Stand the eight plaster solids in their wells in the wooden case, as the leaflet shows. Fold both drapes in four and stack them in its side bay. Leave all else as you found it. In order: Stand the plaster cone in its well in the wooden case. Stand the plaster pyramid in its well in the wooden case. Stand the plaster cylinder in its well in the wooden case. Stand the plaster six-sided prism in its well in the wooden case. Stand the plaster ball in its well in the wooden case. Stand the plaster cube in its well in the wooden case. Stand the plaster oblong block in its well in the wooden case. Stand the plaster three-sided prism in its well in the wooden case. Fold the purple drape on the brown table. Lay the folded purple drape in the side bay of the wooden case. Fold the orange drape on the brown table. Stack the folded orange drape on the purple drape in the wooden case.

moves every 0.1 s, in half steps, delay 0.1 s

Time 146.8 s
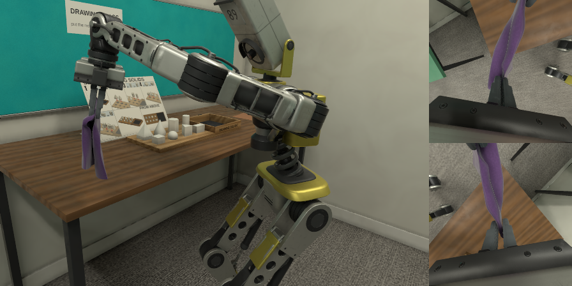C518 R418542465481598494408480467011e458505532 L430542433482598494593519532003e499511402

B468497584
B468497585
B469497585
B469498584
B469498583
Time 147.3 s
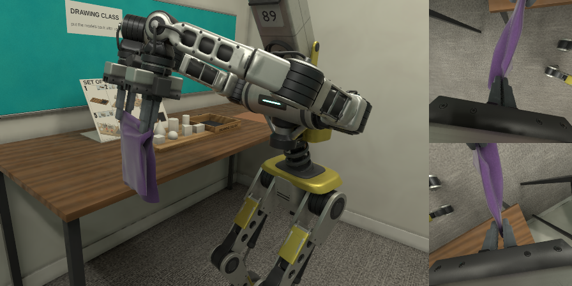C518 R448542430484598488423480440011e465505507 L470542404484598488578520560003e545511396

B469498581
L501498501 B470498579
B471498577
B472498575
B473498572
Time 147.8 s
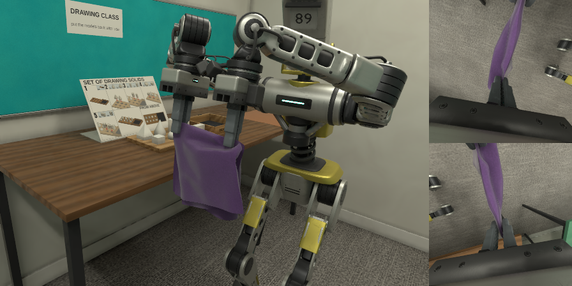C518 R486542408489598484445480419011e479505486 L515542389489598484556520581003e589511405

B474498568
B476498564
R499500501 B478499560
B479499556
L499500499 B481499551
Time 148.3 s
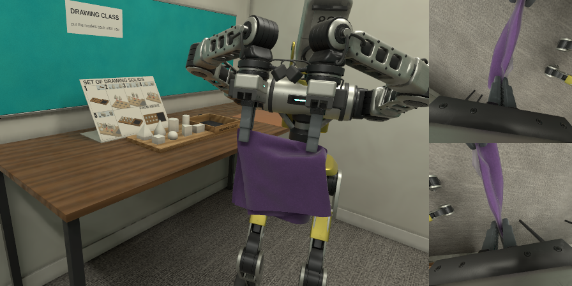C518 R521542399493598481467480408010e494505472 L554542388493598482533520592003e622511422

B483499545
R497500500 B485500540
B487500534
L500500500 B489500529
B491500523
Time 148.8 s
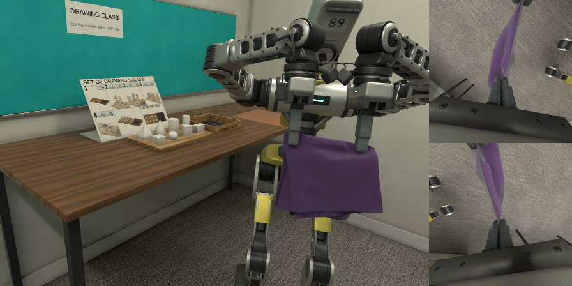C518 R545542399496598480483480404003e506505466 L579542393496598481517520596003e640511438

B494500517
R497500500 L497502500 B496500510
L497502500
B496500497
B490500489
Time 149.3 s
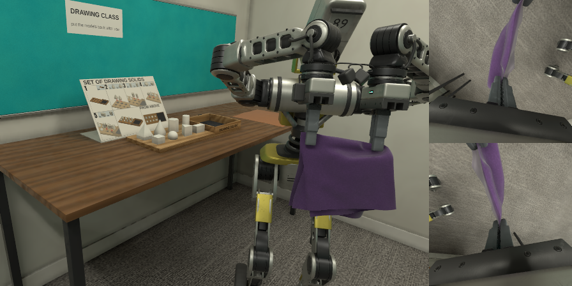C518 R553542399497598480488480403003e510505465 L586542395497598481512520597003e645511444

B481500480
B473501472
R497498503500502500500 L499498501 B465501464
L499498501 B458501457
L497498503499502499500 B452502450
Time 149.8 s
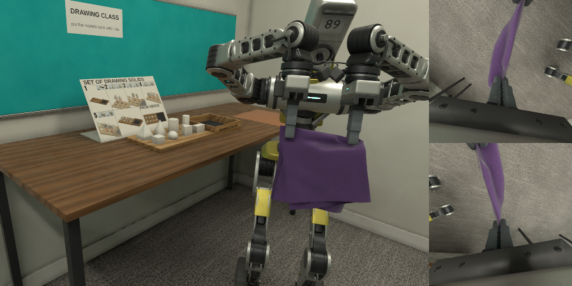C518 R543542414496598481480480404003e506505483 L577542407496598481520519596003e639511451

B446503444
B442504438
R500500503 B438504434
R499500501 B434504430
B431504428
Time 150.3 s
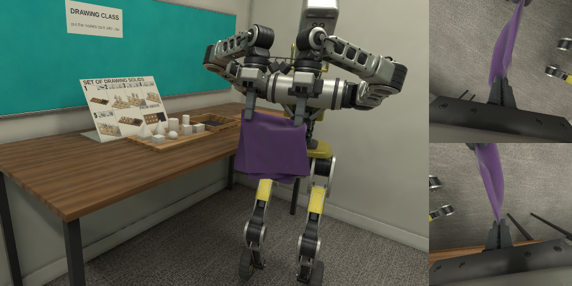C518 R525542457492598482459480411003e504505533 L556542443492598482542520589003e626510472

B430505426
B430505426
B431505427
L500500500 B432505428
B435504430
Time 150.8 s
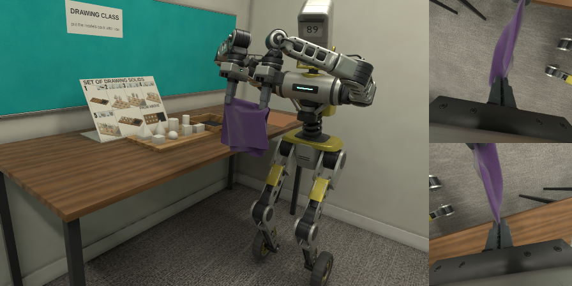C518 R516542516487598485436480426003e517505594 L542542494487598485565520574003e618510502

B438504434
B442503439
R501500499 B447503444
B453502450
L500502497 B459502457
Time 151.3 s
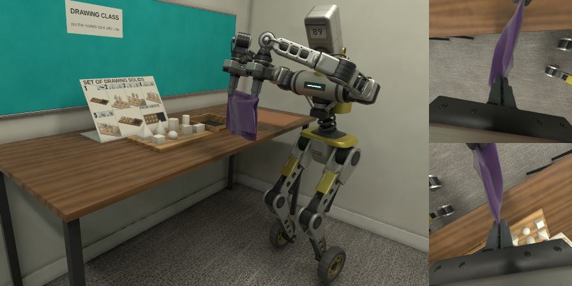C518 R522542568484598489420480444003e542505643 L542542540484598488581520556003e617510529

R500500497 B466501464
L500500497 B473500472
L500500497 B481500480
R499502499 B490500489
R498502496 L500502494
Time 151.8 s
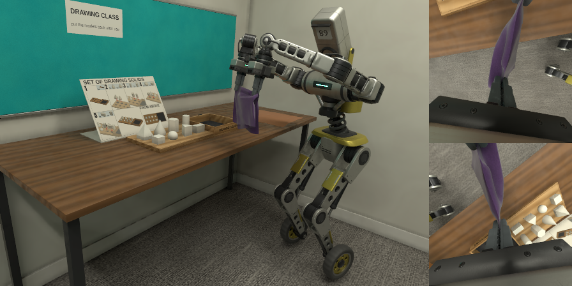C518 R531542593482598491413480454003e560505665 L547542563483598490587520545003e620510543

R498502496 L498502496
hold
hold
hold
hold
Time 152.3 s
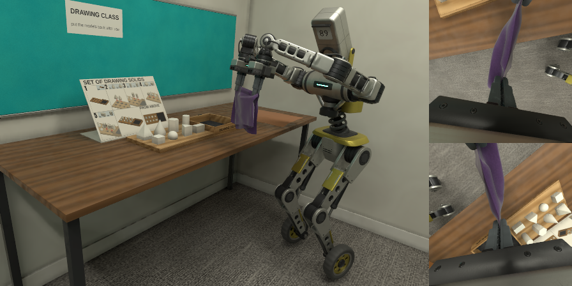C518 R531542594482598491413480455003e560505666 L547542564483598491587520545003e620511543

hold
hold
R500500500 B501500496
B504500487
B507500474
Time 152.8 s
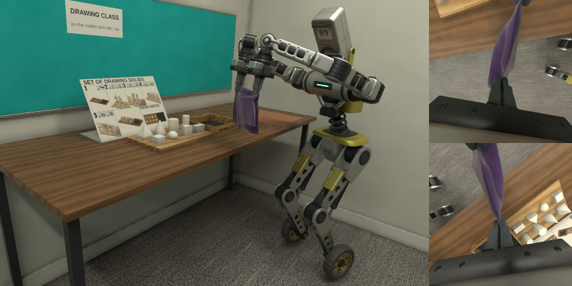C518 R531542594482598491413480455003e560505666 L547542564482598491587520544003e620511543

B511500461
R499500504 L497500503 B514499450
B517499441
B518499434
B520499428
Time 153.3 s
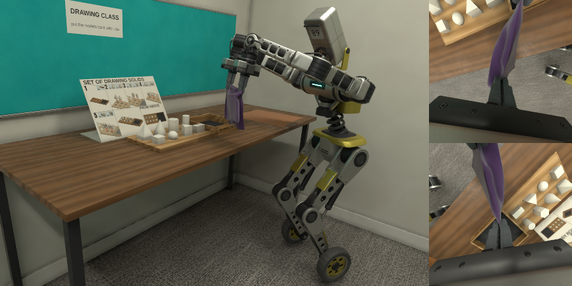C518 R520542613481598494407480469003e560505680 L530542581481598494593520530003e599511549

R500500500 L501500501 B520498425
B520498425
B520499428
B519499432
B517499439
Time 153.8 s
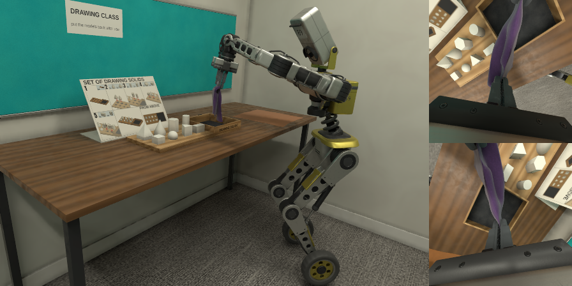C518 R508542651480598499402480496003e566505703 L510542617480598499598520503003e567510567

B514499448
B511500458
L500500497 B508500470
R500500497 L500500497 B505500483
R498500496 L500500494
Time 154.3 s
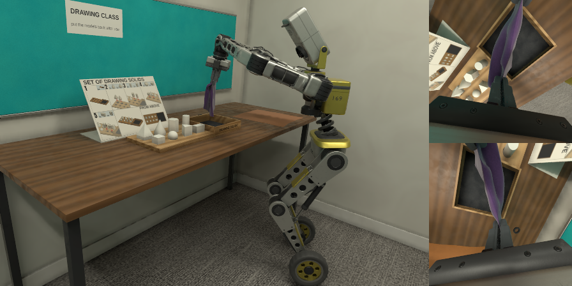C518 R506542676480598503403480514003e573505718 L502542643481598502597520485003e549510583

hold
R501498499
hold
hold
R500500500 L500500500
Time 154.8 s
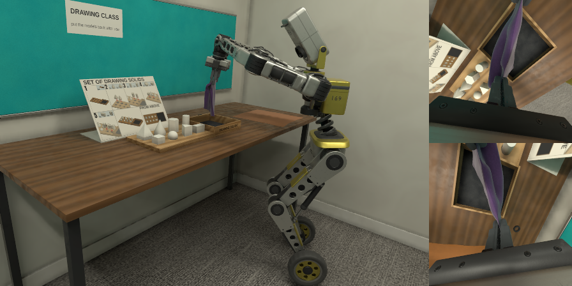C518 R506542677481598503403480515003e573505718 L502542643480598503597520484003e548511583

hold
hold
hold
hold
hold
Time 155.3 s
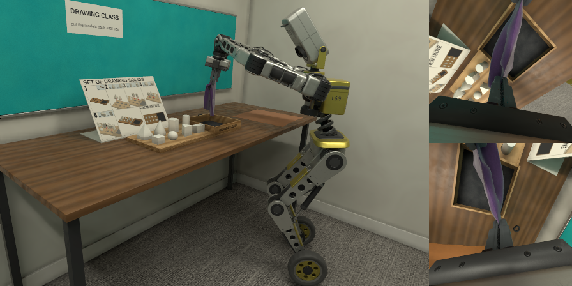C518 R506542677480598503403480515003e573505718 L502542644480598503597520484003e548511583

hold
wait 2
R493502507503506506500 L486504509503506506500
R485504516506512514500 L471508519506512514500
R479506522508518518500 L458512527508518518500
R475508526509520522500 L451512534509522522500
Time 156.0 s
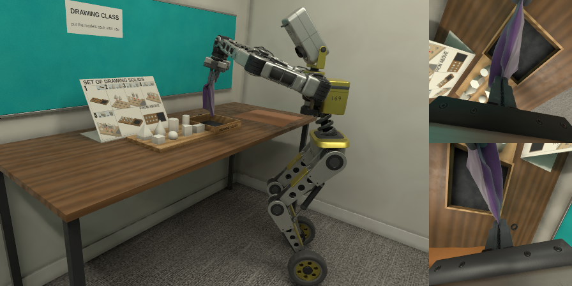C518 R504543679474596508406473520003e573505719 L497543646474596507594527479003e548512584

R473510529511522524500 L449514537511522524500
R474510530511522524500 L447512538512522525500
R474510528511522524500 L447512538512522525500
R474510525509522525500 L447510538511522527500
R474512525511522527500 L447510538511522527500
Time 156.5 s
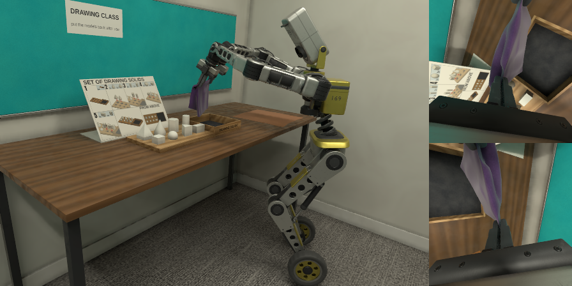C518 R497545687457587524420451535003e574506721 L483547656457587523580549464003e547517586

R472514526512522525500 L447508538512522525500
R471514525511522524500e494500489 L449510540511522524500e500520514
R474512522509522522500 L453508538511522524500
R481508518508516518500 L463504531509518520500
R486508512506512511500 L474502522506512514500
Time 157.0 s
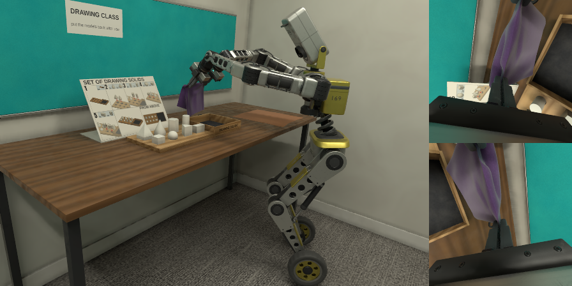C518 R490549694445573541442432544003e573506720 L470549666446573541558568456003e546523590

R492504506503506506500 L486502512
R497504503 L497504503
R500522503 L500522500501500501500
R500544500 L500544500
R505556494499500499500 L505556494499500499500
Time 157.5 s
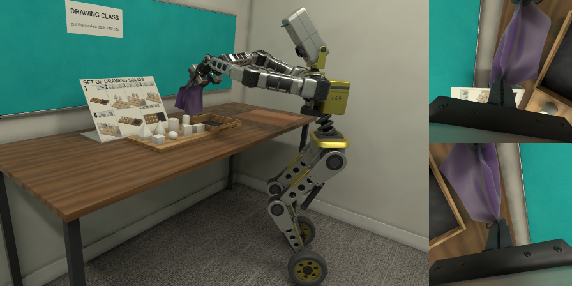C518 R488553695444570545446428545003e572508719 L467553669444570545553572455003e546526591

R515556487496500496500 L514556485496500493500
R530550476491500489500 L529550475491500489500
R541546465487500485500e497508500 L540546466488500486500
R547542462487500482500 L547542462485500483500e498500465
R547540462488500483500 L548540460487500482500e499498463
